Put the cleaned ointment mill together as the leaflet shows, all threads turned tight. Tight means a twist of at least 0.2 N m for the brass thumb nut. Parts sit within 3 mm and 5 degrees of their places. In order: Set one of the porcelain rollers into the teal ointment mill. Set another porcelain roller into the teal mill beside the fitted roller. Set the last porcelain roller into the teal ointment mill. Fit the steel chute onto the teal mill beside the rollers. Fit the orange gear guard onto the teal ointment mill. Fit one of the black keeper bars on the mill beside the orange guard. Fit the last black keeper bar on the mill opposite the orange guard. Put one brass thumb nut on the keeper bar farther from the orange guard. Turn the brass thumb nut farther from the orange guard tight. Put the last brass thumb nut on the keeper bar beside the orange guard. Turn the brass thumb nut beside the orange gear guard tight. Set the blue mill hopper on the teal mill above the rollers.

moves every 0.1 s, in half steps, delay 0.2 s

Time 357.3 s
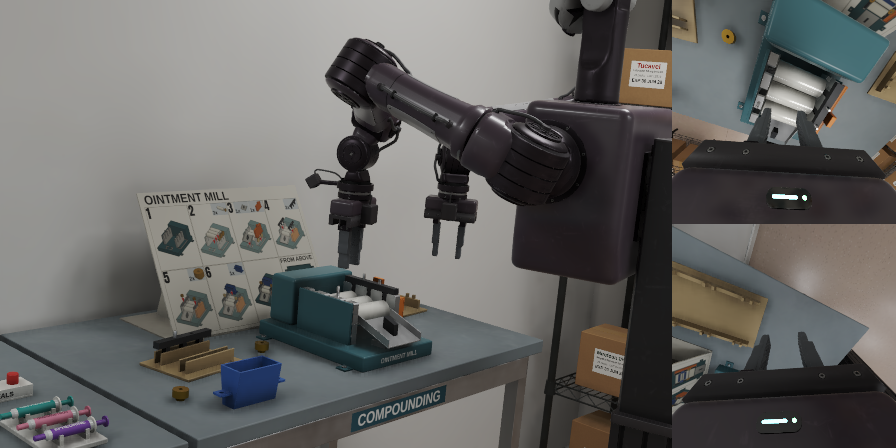C510 R571602768500600500597500476040e642512760 L509597696500600500535500594036e510504622

L393516438500436500500
L392514439500436500500
L392516439500436500500
L392516439501438502500
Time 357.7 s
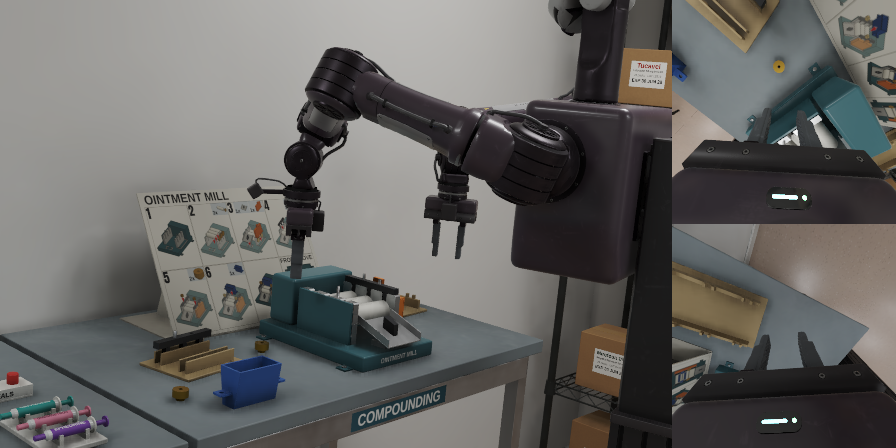C510 R571602768500600500597500475040e642512760 L485601683500600500486500599036e504510613

L393518438501440502500
L394520440500442500500
L402528444500448500500
L417542452501458502500
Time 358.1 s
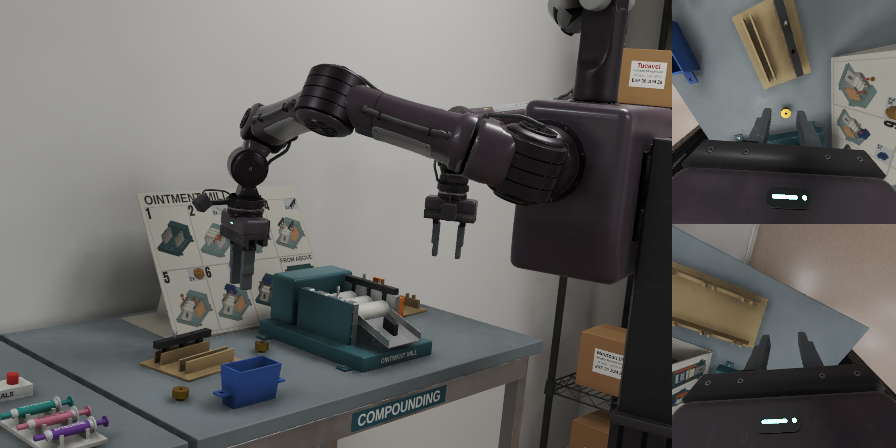C510 R571602768500600500597500475040e642512760 L460605670500600500442500581036e502517610

L441548466501468502500
L471546482500480500500
L494536494498492501500
L503516497499498502500
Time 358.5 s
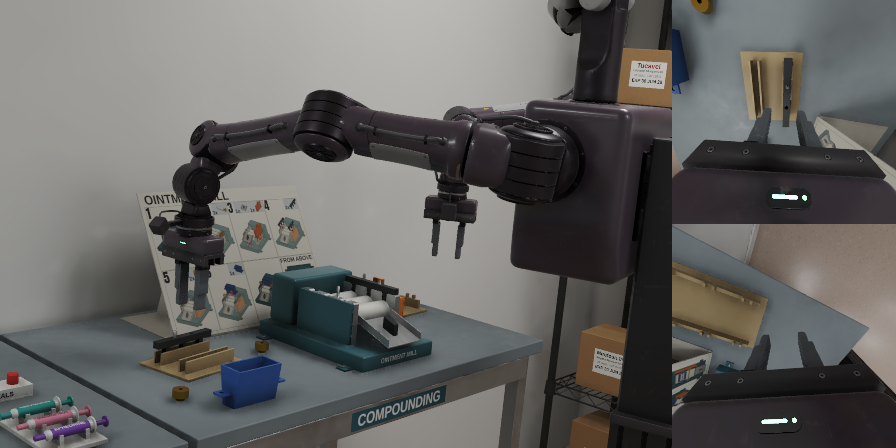C510 R571602768500600500597500475040e642512760 L444614661501600501420500560036e503527617

hold
hold
hold
hold
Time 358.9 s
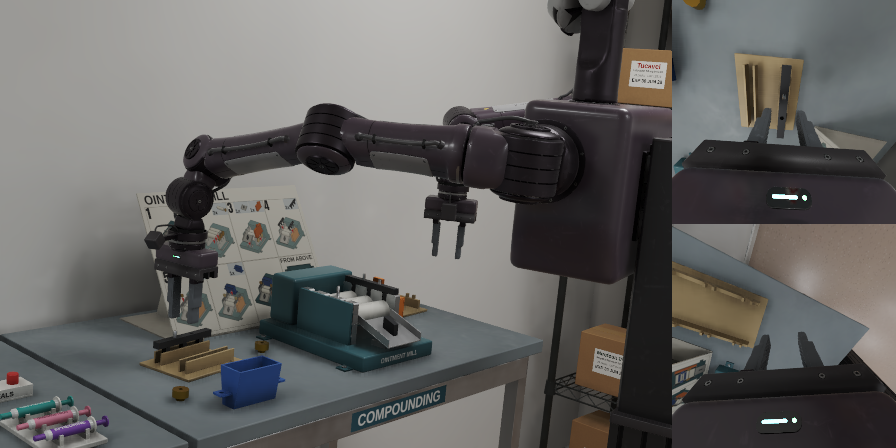C510 R571602768500600500597500475040e643512760 L443618661500600500419500559036e503529618

hold
L507500496
L509500495
hold
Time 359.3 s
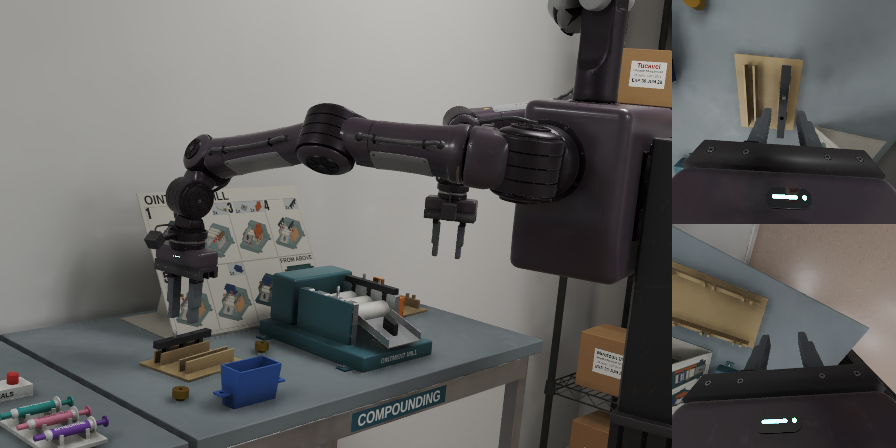C510 R571602768500600500597500475040e642512760 L443618661500600500419500559036e503529618

hold
hold
L505520494e504512513
L505540494
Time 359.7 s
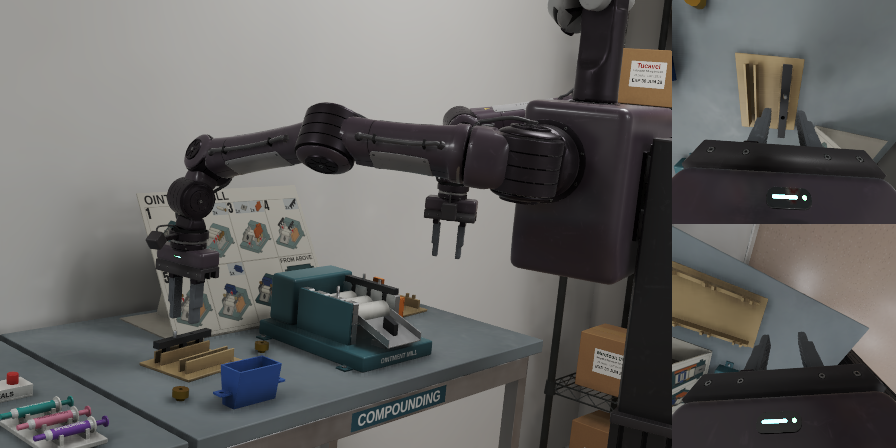C510 R571602768500600500597500475040e642512760 L443618661500600500419500559036e503529618

L505544494
L503536497
L503520497
L505504494
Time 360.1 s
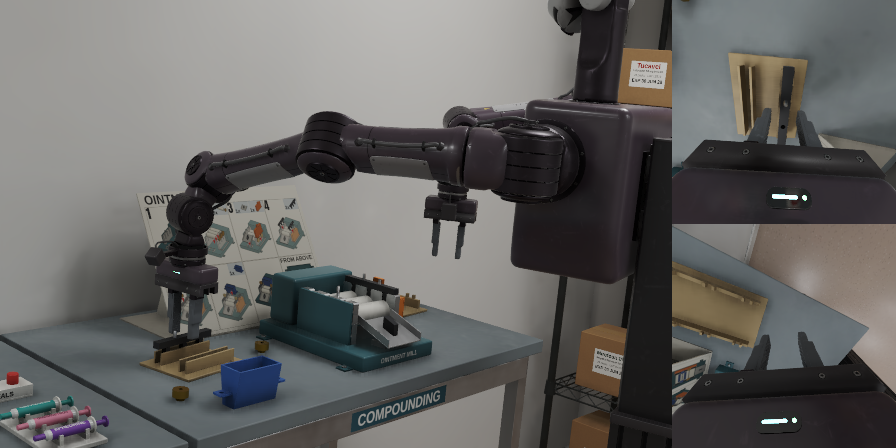C510 R571602768500600500597500475040e642512760 L443627661500600500419500559036e504534620

hold
hold
hold
hold
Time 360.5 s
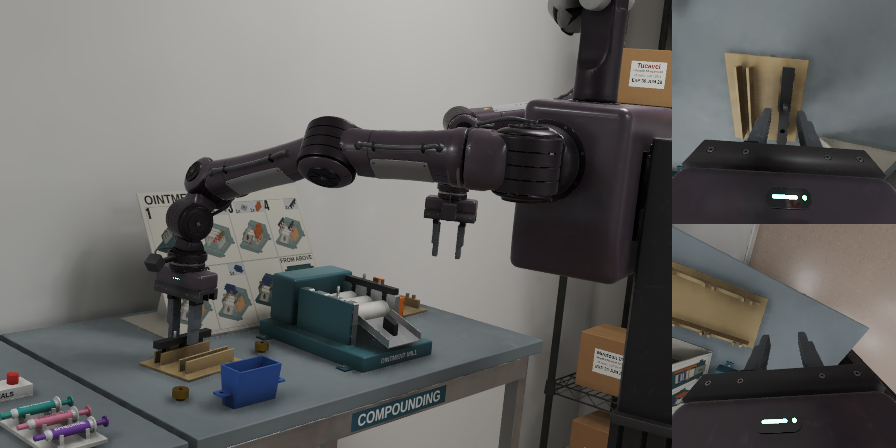C510 R571602768500600500597500475040e642512760 L443627661500600500419500559036e504534620

L505498496500500500472
hold
hold
hold
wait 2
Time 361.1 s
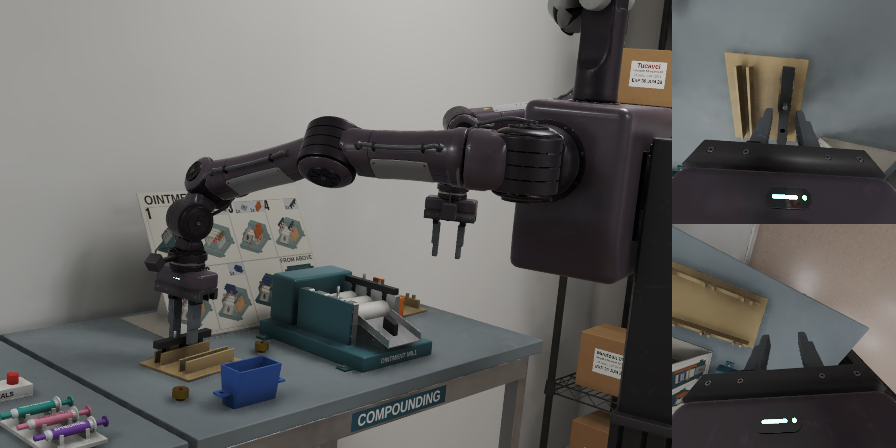C510 R571602768500600500597500475040e642512760 L443627661500600500419500559017e504534620

hold
hold
L505484494502500499504
L505458494
L517436501500512500500
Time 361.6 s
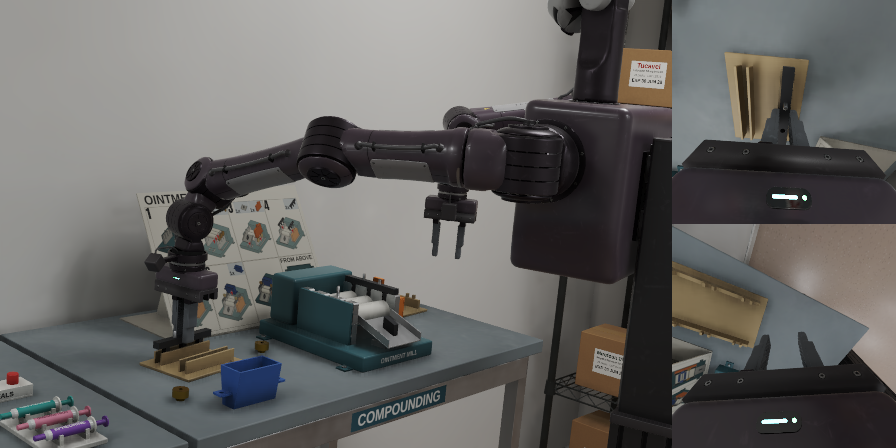C510 R571602768500600500597500475040e642512760 L443626661500600500419500559013e503533619

L541424513500534500500
L570424525500552500500
L593434537500566500500
L606448545499578498500
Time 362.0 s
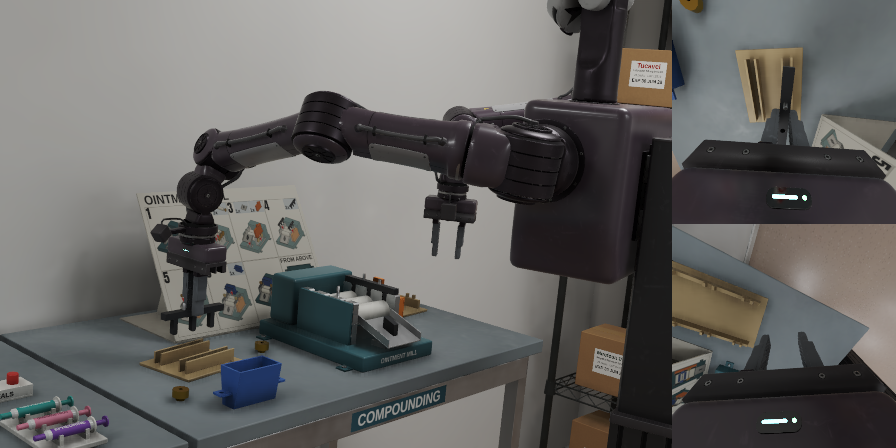C510 R571602768500600500597500475040e642512760 L451611664499600501435499576013e501520611

L609458548499584498500e515448508
L609462550500586500500e518452518
L609462548500586500500
L611462550500584500500
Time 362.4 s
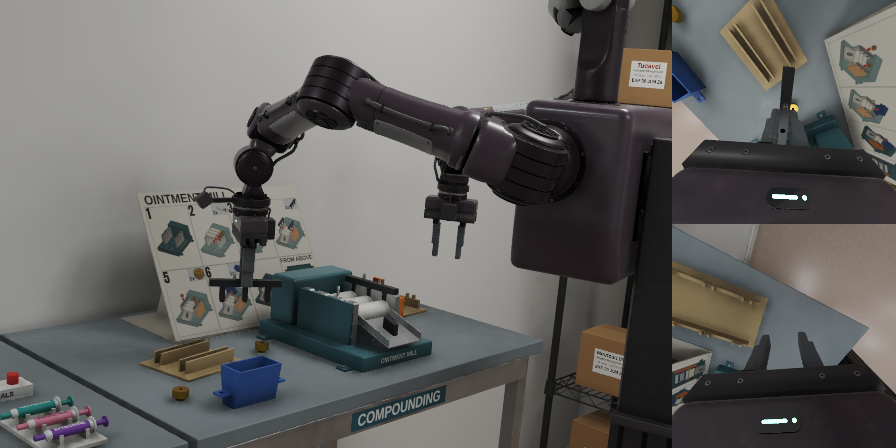C510 R571602768500600500597500475040e642512760 L475601676499600500493500600013e504508609

L611464548500580500500
L604476546499572498500
L594498542499560498500
L570520531500544500500
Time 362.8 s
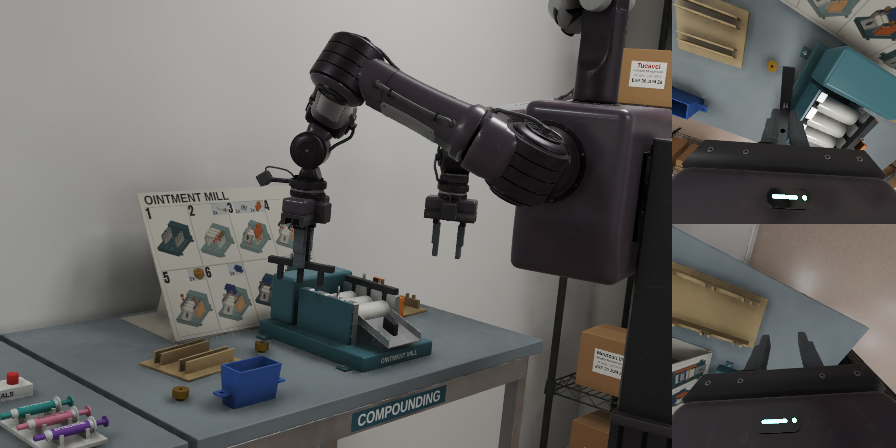C510 R571602768500600500597500475040e642512760 L499594687500600500552500586013e509501616

L533534513502524499500
L508532500501510498500
L499516496
hold
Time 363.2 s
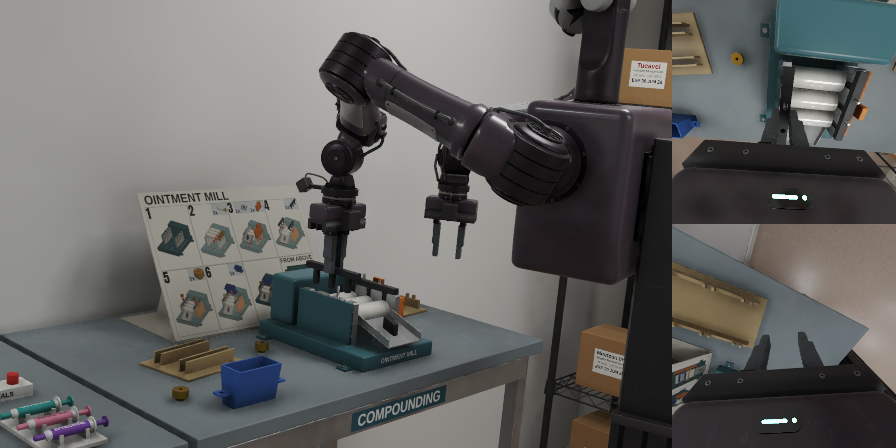C510 R571602768500600500597500475040e642512760 L508600692500600500570500572013e510503621

hold
hold
hold
hold
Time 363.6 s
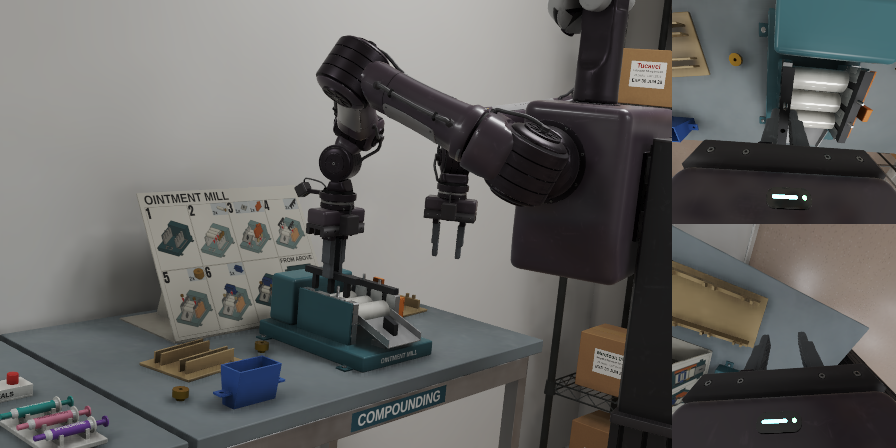C510 R571602768500600500597500476040e642512760 L508600692500600500570500572013e510503621

L497498497
hold
hold
hold
